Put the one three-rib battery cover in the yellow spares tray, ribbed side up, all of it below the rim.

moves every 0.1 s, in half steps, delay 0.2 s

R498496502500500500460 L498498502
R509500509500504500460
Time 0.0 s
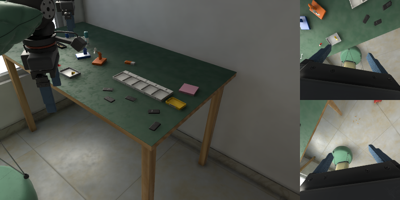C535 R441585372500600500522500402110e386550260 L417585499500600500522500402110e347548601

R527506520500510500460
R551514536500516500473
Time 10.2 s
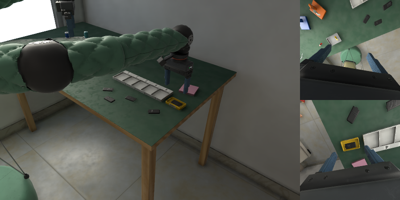C535 R530626456500600500427500568085e441558364 L417585499500600500522500402110e347548601

hold
hold
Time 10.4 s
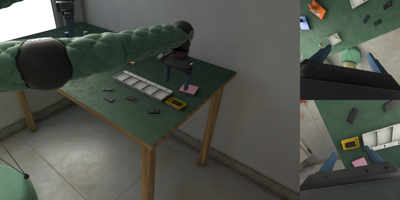C535 R530625456500600500427500568085e441557364 L417586499500600500522500402110e347549601

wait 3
R497498495
hold
hold
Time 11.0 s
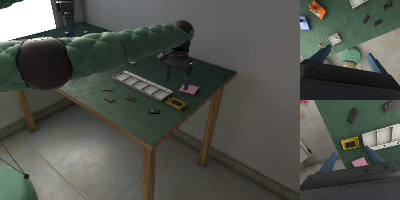C535 R530625455500600500427500568085e441557364 L417585499500600500522500402110e347548601

R498496498
hold
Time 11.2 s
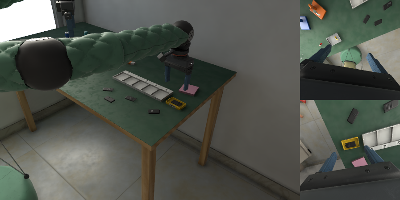C535 R530625455500600500427500568085e441557364 L417585499500600500522500402110e347548601

hold
hold
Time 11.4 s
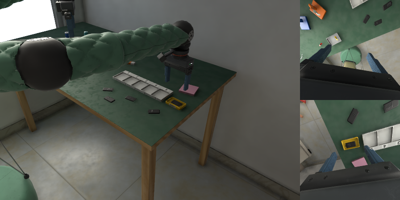C535 R530625455500600500427500568085e441557364 L417585499500600500522500402110e347548601

hold
hold
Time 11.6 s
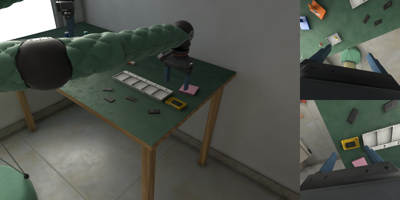C535 R530625455500600500427500568085e441557364 L417585499500600500522500402110e347549601

hold
hold
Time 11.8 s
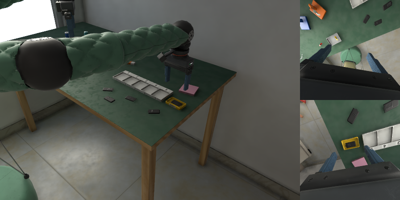C535 R530625455500600500427500568085e441557364 L417585499500600500522500402110e347549601

done
